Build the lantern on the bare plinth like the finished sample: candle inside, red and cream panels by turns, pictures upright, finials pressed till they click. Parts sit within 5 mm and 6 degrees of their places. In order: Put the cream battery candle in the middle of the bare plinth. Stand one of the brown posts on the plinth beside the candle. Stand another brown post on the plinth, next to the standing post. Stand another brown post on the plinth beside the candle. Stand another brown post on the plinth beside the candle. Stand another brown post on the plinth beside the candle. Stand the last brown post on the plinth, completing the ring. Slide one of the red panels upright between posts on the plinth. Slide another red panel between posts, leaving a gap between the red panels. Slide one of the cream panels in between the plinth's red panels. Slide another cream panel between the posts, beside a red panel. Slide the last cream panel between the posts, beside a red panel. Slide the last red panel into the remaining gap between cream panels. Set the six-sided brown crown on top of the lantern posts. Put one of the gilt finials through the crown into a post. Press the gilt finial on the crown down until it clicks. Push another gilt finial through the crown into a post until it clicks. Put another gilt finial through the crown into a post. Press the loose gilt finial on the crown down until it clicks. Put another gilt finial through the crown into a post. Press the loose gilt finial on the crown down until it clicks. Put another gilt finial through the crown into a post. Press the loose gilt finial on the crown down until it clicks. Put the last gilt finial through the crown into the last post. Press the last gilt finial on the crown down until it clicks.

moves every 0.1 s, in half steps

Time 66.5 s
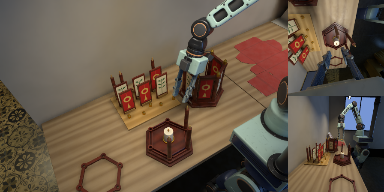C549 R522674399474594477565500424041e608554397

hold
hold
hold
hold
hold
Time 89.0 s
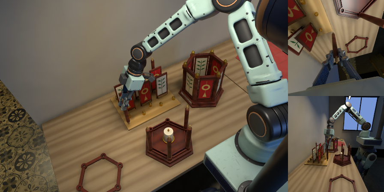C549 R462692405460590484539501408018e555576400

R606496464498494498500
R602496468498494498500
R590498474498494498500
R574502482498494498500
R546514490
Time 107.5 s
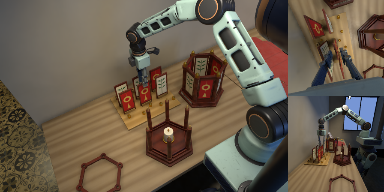C549 R481700448500600500546500411032e546587405

R500542500
R500530500
hold
R500504500
hold
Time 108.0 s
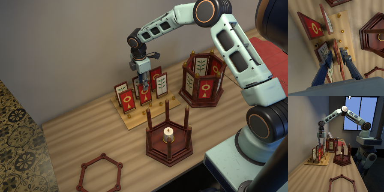C549 R481706448500600501546500411032e545590407

R500500500500500500468
hold
hold
hold
hold
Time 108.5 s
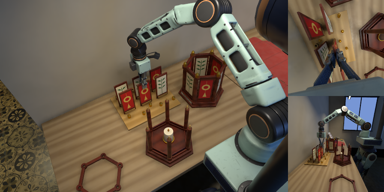C549 R481706448500600501546500411005e545590407

hold
hold
hold
R500484500
R500464498
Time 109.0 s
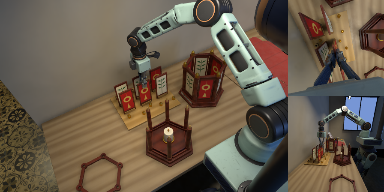C549 R481705448500600501546500411005e545589407

R500446486500504500500
R498436472498510500500
R496426456498516500500
R496420444500520498500
R496416434500524498500
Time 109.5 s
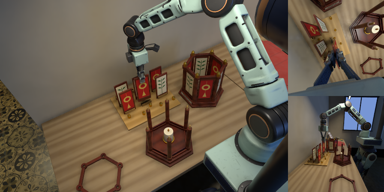C549 R480684437500600501534501406005e548576398

R498416432498524500500
R502416436498524500500e522450450
R504414436498524498500
R506416436498524498500
R506416432498526500500
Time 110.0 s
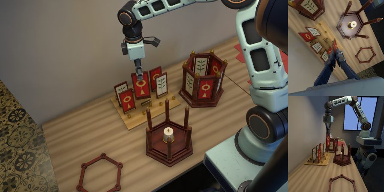C549 R481661420500600501511501401005e554561382

R510418430498526500500
R514424426498528498500
R518440418498532498500
R522462412498534500500
R528498412498534500500
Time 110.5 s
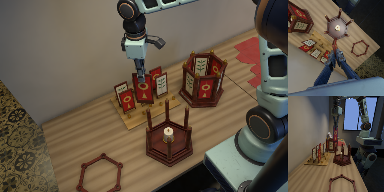C549 R486645397500600501482501402005e561551362

R530534422498530498500
R526566436498526498500
R524584448498522500500
R522592456498518502500
R522596460498518500500
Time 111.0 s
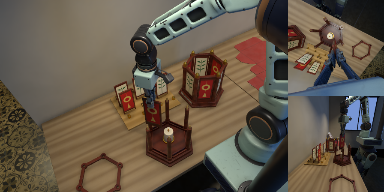C549 R493666381500600499460500408005e563549355

R522596462500518500500
R522594464500516500500
R522590464500514502500
R520580470500512502500
R512560482500508500500
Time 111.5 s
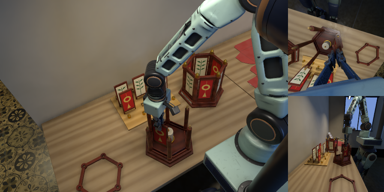C549 R499690372500600499448500415005e555552361

R504540492500504500500
R502520498
hold
hold
hold
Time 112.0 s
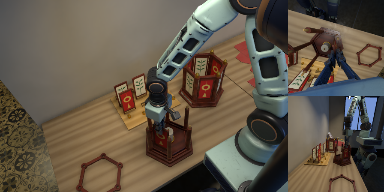C549 R499694372500600500447500415005e552554363

R498500500
R498502496
R498504494
R498506492
R496506492
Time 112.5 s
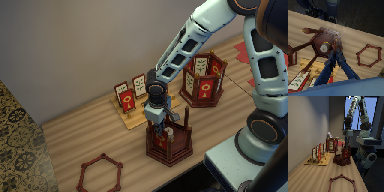C549 R498695370500600500447500415005e551554363

R494506492
R494504492
R496502492
R496500492
R496500492
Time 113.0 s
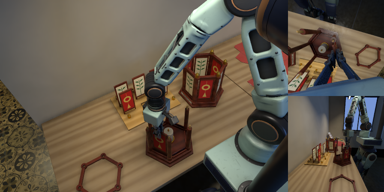C549 R497696368500600500447500415005e549554363

R496500494
R498502498
R500506500
R500508500
R500510500
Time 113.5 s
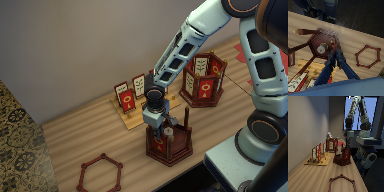C549 R497697367500600499447500415005e548555363

R500510500
R500510500
R500510500
R500510500
R500510500
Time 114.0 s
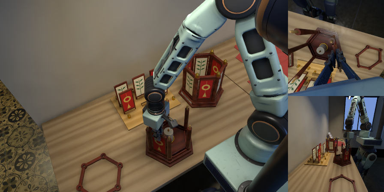C549 R497700367500600499447500415005e546556364

R500508500
R500506500
R500500500
hold
hold
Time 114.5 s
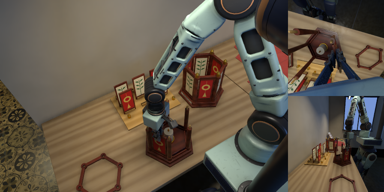C549 R497701367500600500447500415005e545557365

hold
hold
hold
R500500500500500500510
R500500500500500500509
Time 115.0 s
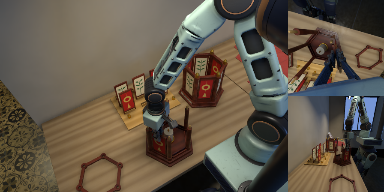C549 R497701367500600500447500415011e545557365

hold
hold
hold
hold
hold
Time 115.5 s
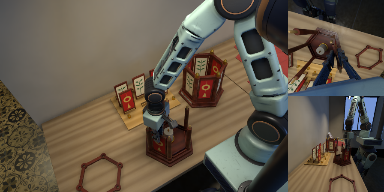C549 R497701367500600500447500415015e545557365

R500498500
R500496500
R500492500
R500486500500500500517
R500476500
